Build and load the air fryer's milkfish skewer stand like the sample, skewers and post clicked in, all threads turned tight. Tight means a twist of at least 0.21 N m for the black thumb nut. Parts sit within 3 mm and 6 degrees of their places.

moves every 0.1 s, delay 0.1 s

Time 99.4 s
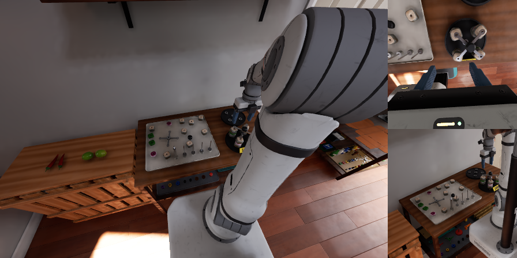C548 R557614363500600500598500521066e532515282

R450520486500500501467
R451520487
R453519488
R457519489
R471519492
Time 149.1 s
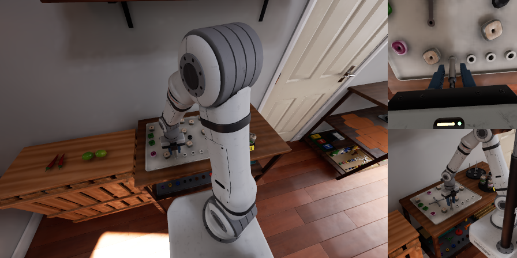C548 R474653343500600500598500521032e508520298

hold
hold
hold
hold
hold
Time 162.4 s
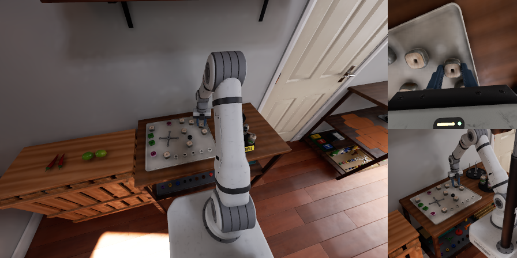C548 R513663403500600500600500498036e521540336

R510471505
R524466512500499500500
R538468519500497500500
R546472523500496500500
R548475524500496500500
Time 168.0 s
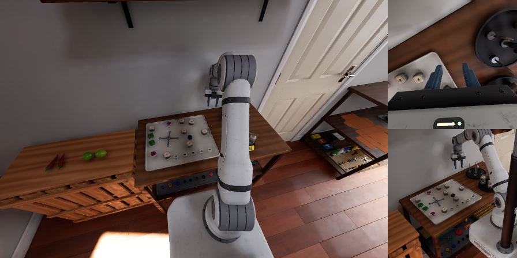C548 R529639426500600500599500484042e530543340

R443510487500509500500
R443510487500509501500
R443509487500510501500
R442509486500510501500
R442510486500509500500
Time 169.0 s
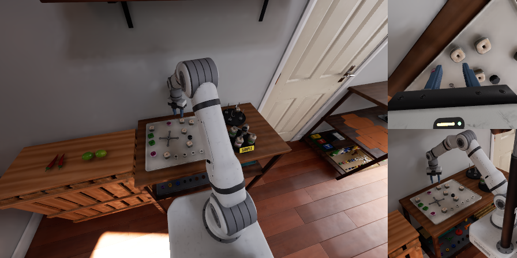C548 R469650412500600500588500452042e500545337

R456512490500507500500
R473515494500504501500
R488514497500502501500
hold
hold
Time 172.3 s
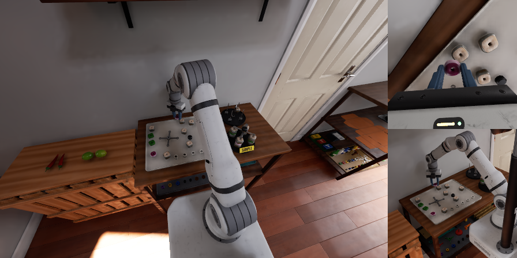C548 R478652413499600500590501457034e505545338

R558487513500491500500
R558488513500491499500
R557487513500491499500
R557487513500490500500
R557487513500490500500
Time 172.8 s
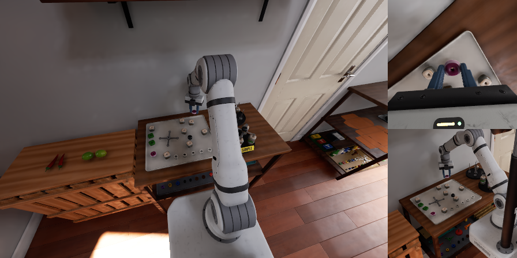C548 R507646420499600500596501472034e519542339

R558487513500491500500
R557487513500491499500
R557487513500491499500
R557487513500490499500
R558487513500491500500
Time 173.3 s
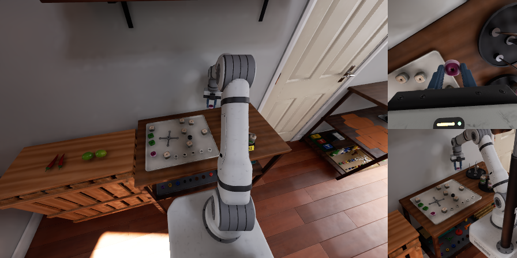C548 R533640426500600500599500486034e529543340

R558487513500491500500
R557487513500491500500
R557488513500490500500
R557488514500491500500
R556490513501491499500
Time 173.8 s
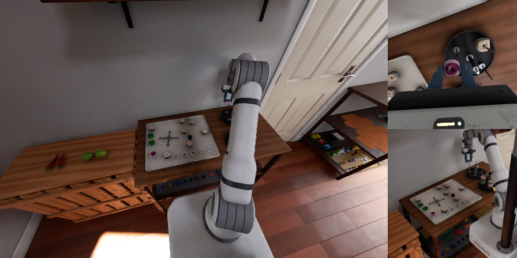C548 R561633432499600500600501503034e543548344

R553493512501491499500
R541500509500493499500
R524511506500496500500
R509514503
R502508500
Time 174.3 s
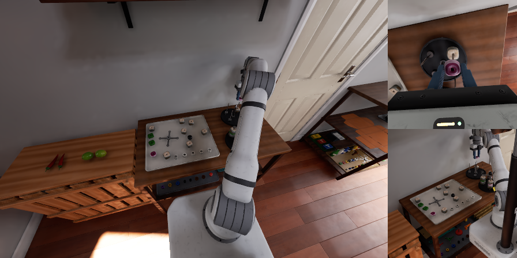C548 R581634437499600500599501515034e554558349

hold
hold
hold
R499506500
R499512501
R499516501
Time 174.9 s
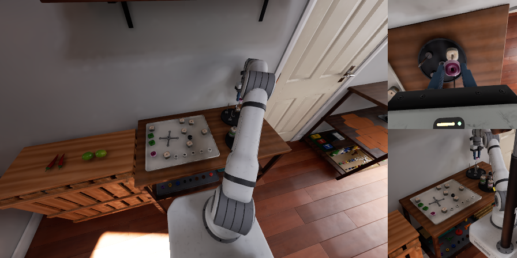C548 R582636437500600500599500514034e554559350

R500516501
R500521499
R500526500
R500527500
R500522500
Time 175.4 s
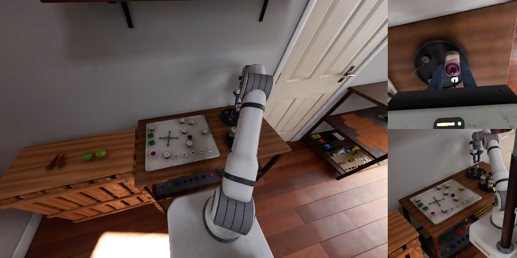C548 R581646437500600500599500514034e555562351

R500515500
R500510500
hold
hold
R500500500
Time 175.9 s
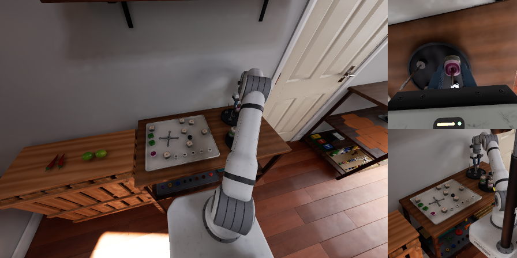C548 R581653437500600500599500514034e555564353

hold
hold
R500500500500500500517
hold
hold
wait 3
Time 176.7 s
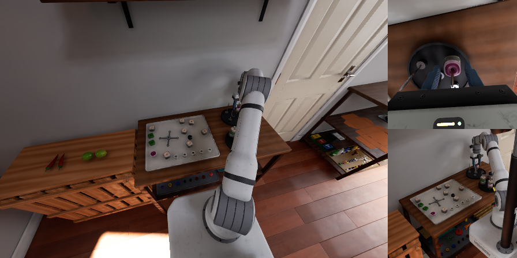C548 R581653437500600500599500514051e555564353

R500494500
R500483500
R500469499
R499458498
R494458494500503500500
R485467488500508500500
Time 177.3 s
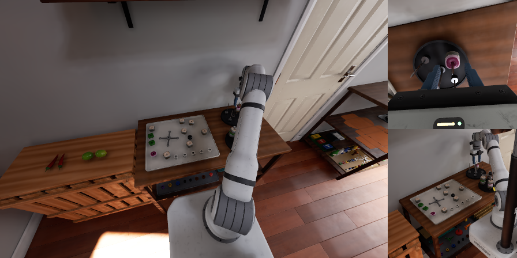C548 R581643437500600500599500514051e554560351

R475481481499513500500
R467492476499516500500
R463499472500518500500
R461501469500519500500
R462501470500519500500
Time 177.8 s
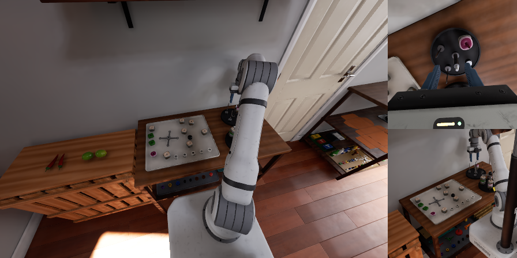C548 R569634427500600500600500492051e547546341

R465504474500519500500
R467507475500519500500
R467510475499518500500
R465512473499518500500
R464515472500519501500
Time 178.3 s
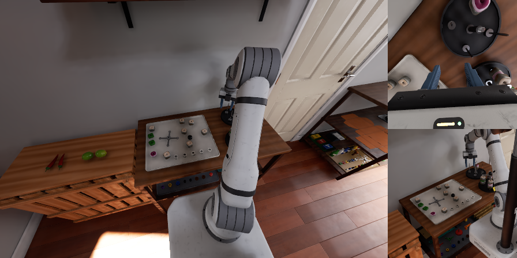C548 R549637413501600500591500458051e537534330

R463515472500519501500
R464515472500519500500
R464515473500519500500
R464515473500519500500
R465515473500519500500
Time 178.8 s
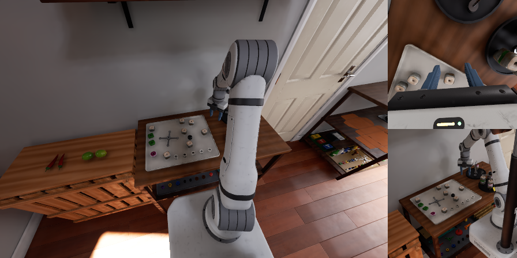C548 R533644400500600500574500433051e530530324

R466515473500519500500
R472516478500515501500
R482517487500509501500
R492515495
R498509498499501500500
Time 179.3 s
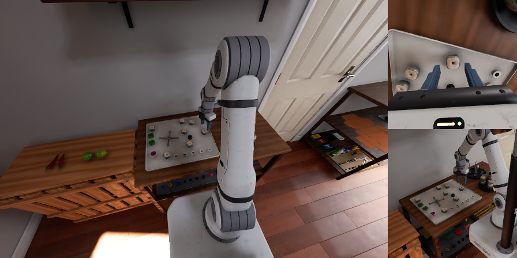C548 R518653389500600500553500415051e524529322

R500502499
hold
hold
R501507500500500500494
R501514500
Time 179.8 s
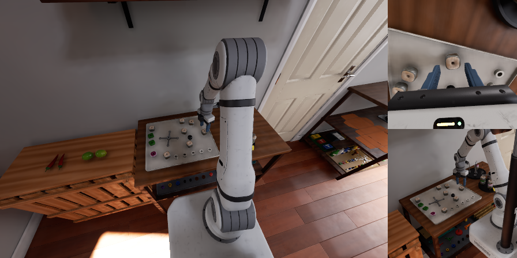C548 R517654389500600500553500415051e524529323

R501517500500501500500
R500515500
R500513499
R500511500
hold
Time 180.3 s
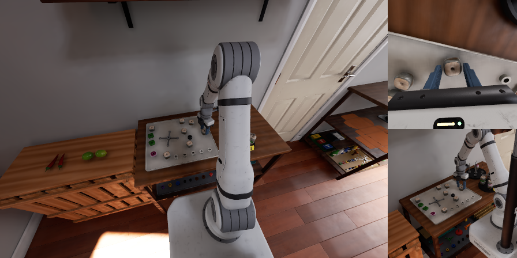C548 R518662389500600500552500414045e523532327

R500502500
hold
hold
R500500500500500500497
hold
R500500500500500500496
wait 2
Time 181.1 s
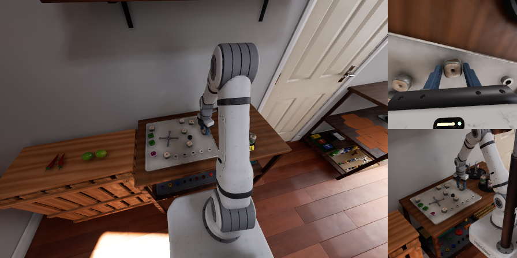C548 R518663389500600500552500414041e523533328

R500499500500500500497
hold
R500500500500500500497
hold
hold
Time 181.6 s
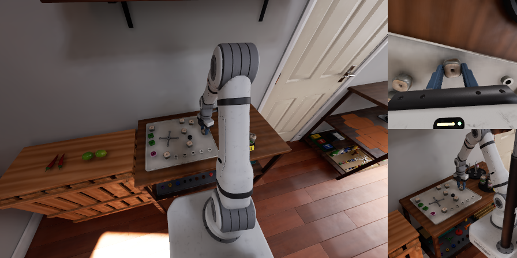C548 R518663389500600500552500414037e523533328

R501494500
R501483500
R507473505501497500500
R516470512501491500500
R525472519500486500500
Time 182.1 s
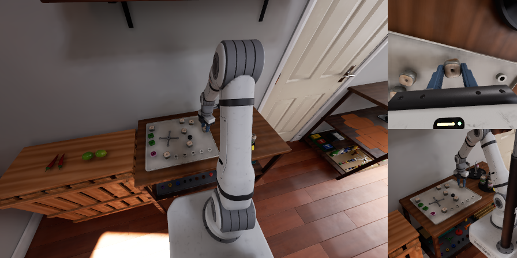C548 R519655390500600501554500416036e524531325

R531475524499482500500
R534477526499481500500
R536478527500481500500
R536479528500481500500
R536479527500480500500
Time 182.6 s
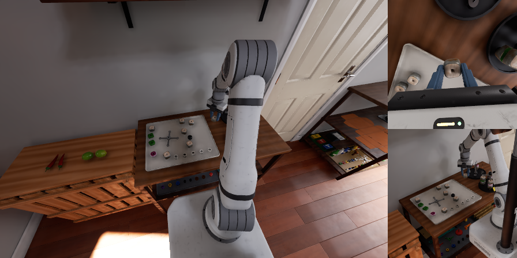C548 R535643402500600500577500436036e531531325

R536479528500481500500
R537478528501481500500
R536480528501481500500
R534483526500481500500
R533488526500481499500
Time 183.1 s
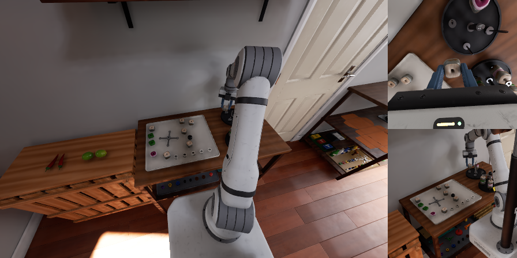C548 R554633416499600500594501465036e539535331

R534490527500481499500
R537492528500481500500
R539492530500481500500
R539495530501481500500
R536497528501482500500
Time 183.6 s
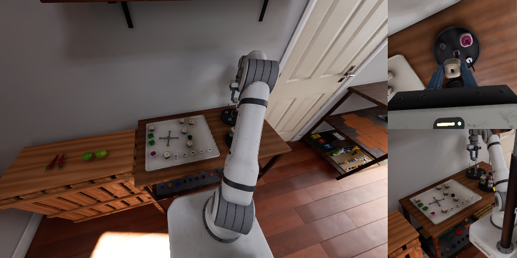C548 R572628430500600499600500498036e547546341

R528504521501486500500
R517512513500492499500
R507514505
hold
R500501500
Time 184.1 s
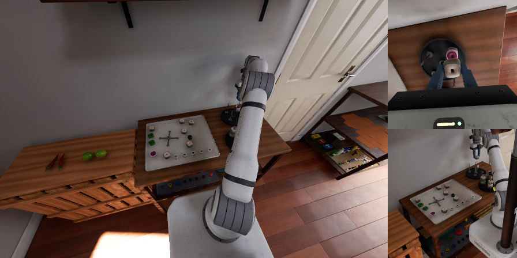C548 R582632437500600500599500515036e554559350

hold
hold
R500505500
R499511500
R499514500
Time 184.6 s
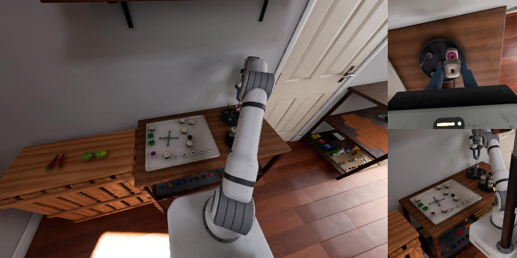C548 R582633438500600500599500515036e554559350

R499515500
R500518500
R500521500
R500521500
R500517500
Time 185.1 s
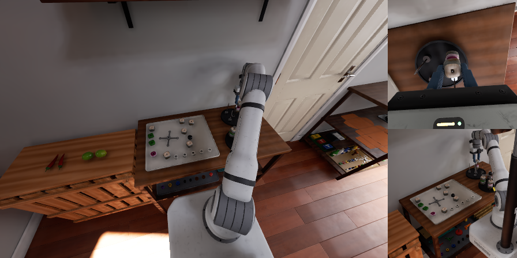C548 R581643438500600500599500514036e554561351

R500512500
R500509500
hold
hold
hold
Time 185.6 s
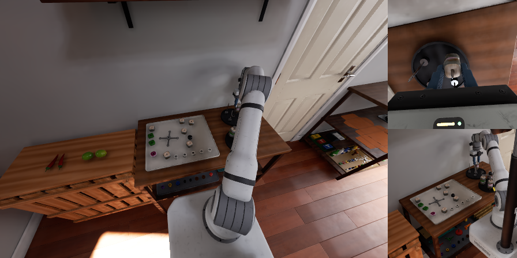C548 R581647438500600500599500514036e555563352

R500500500500500501515
hold
hold
hold
hold
hold
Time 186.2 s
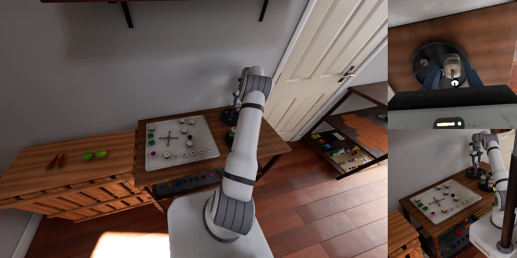C548 R581648438499600500599501514051e555563352

R500493499
R500481499
R493470497
R482464494
R466470490500501500500
R453483485
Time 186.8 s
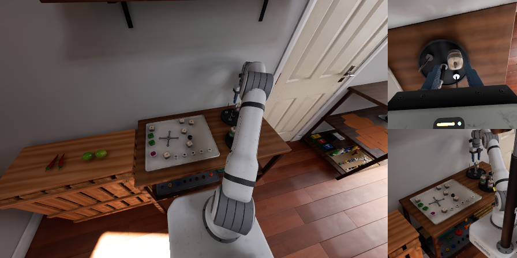C548 R578638437499600500599501514051e553558349

R445498482500501500500
R443505482500501500500
R443509482500502500500
R444511482
R444513482500501500500
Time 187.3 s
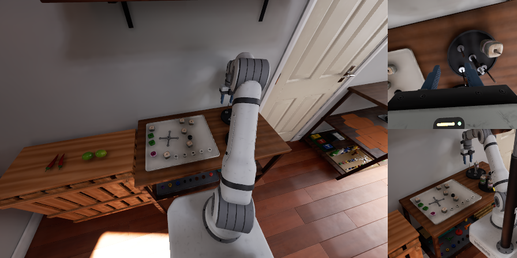C548 R553635429500600500599500512051e540545342

R445514482500501500500
R445515482
R445514482500501501500
R445514482500502501500
R445514482
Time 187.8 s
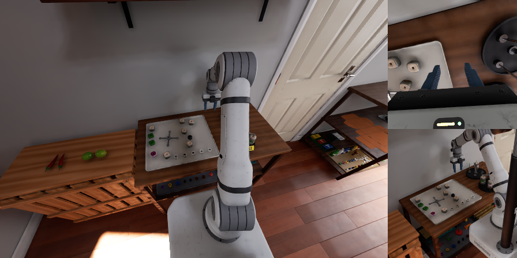C548 R525642420500600500599500510051e527540337

R446514483
R447514484500501500500
R458515487
R474518491
R489515496
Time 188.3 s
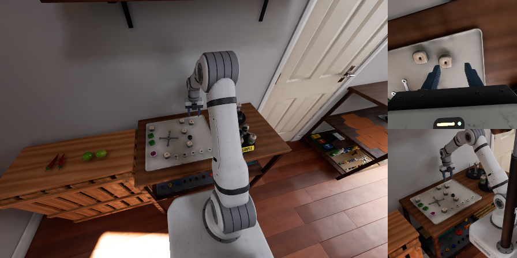C548 R499650412500600501600500508051e515539335

R497509499
hold
hold
hold
hold
R500506499499501500494
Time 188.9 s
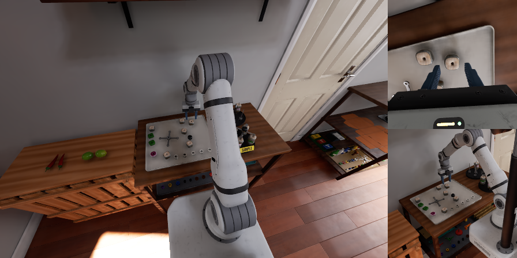C548 R496654411500600501600500508051e513541337

R500514499
R500518500
R500515500
R500512499
R500511499
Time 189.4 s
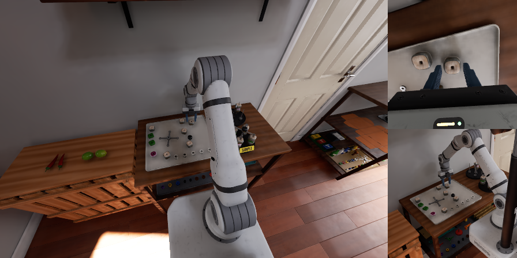C548 R496660411500600500600500507045e513544339

R500507500
hold
hold
hold
R500500500500500500497
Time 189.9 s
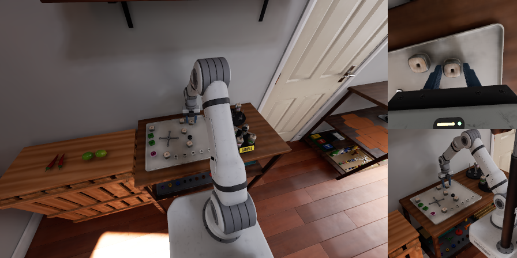C548 R496663411500600500600500507045e512545340

R500500500500500500496
hold
R500500500500500500497
hold
R500500500500500500497
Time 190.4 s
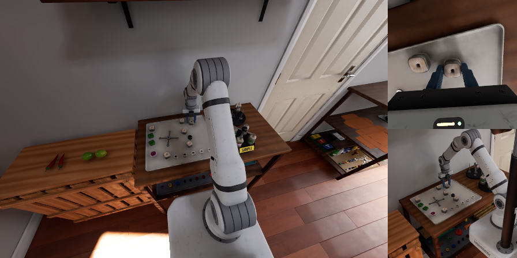C548 R496663411500600500600500507038e512545341

hold
hold
R500494500
R501483500
R509473503
R523469507500499500500
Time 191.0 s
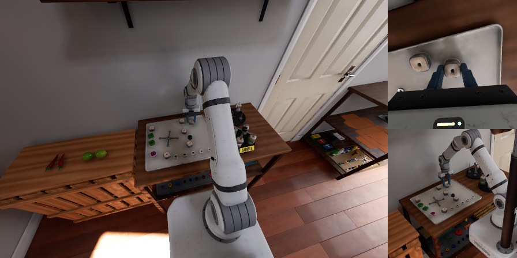C548 R496659411500600500600500507036e513543338

R537471513
R545475517500498500500
R548478518
R549480518500498500500
R549480517
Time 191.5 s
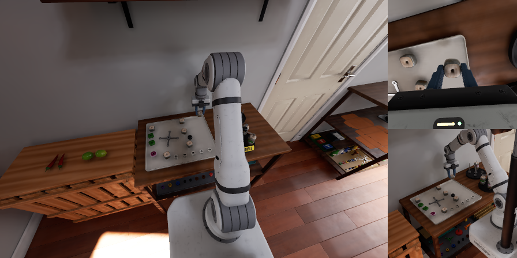C548 R516646418500600500600500509036e524540338

R549480517500499500500
R548479517500499500500
R549480518500498500500
R549480518
R549480518500498499500
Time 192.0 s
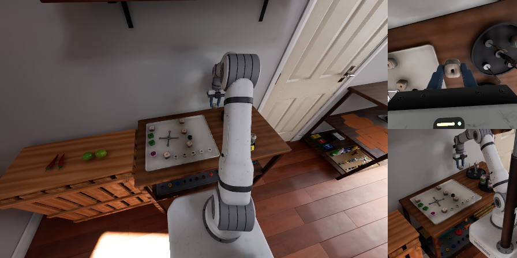C548 R538637426499600500599501512036e533542340

R547481517
R544484516
R534494512501499500500
R520507507
R508512502
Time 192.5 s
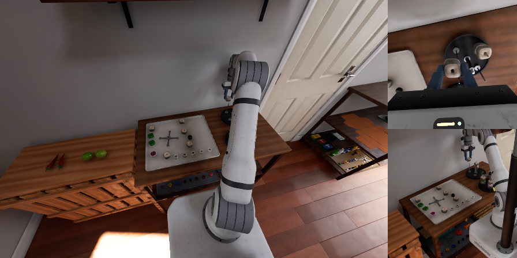C548 R560629434500600500599500514036e543549345

R501508501
hold
hold
hold
R500506500
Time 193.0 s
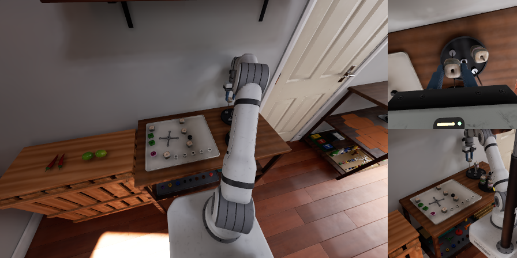C548 R562632435500600500599500514036e544550346

R500511500
R500515499
R500516500
R500521500
R500527500
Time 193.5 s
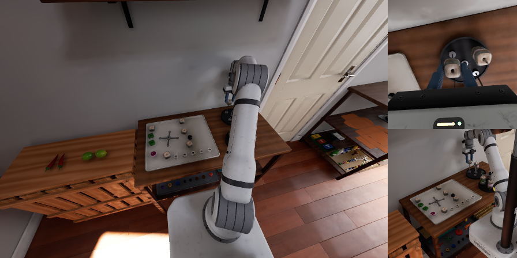C548 R562637434500600500599500514036e544552347

R500531500
R500531500
R500527499
R500522500
R500514500
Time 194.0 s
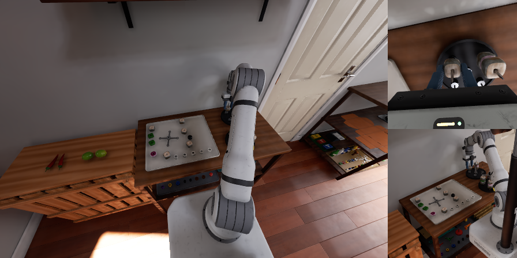C548 R562653434500600500599500514036e545557351

R500510500
R500504500
hold
hold
R500500500500500500506
hold
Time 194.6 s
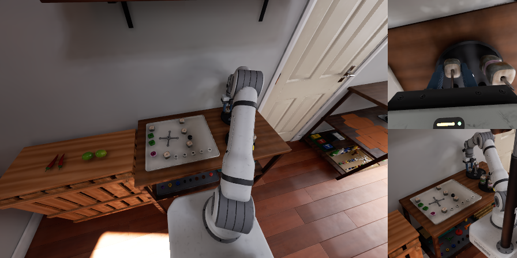C548 R562656435500600500599500514036e545558351

hold
hold
R500493499
R500481499
R500465500
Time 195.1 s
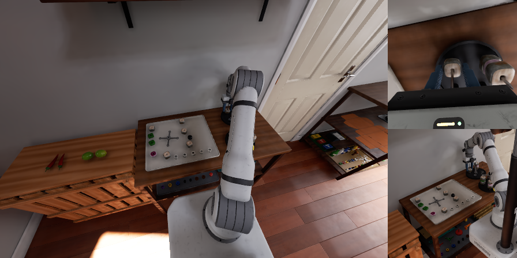C548 R562655434500600500599500514042e545558351

R500452500
R490451496500499500500
R474461488499498500500
R457477482499497500500
R449492479500496500500
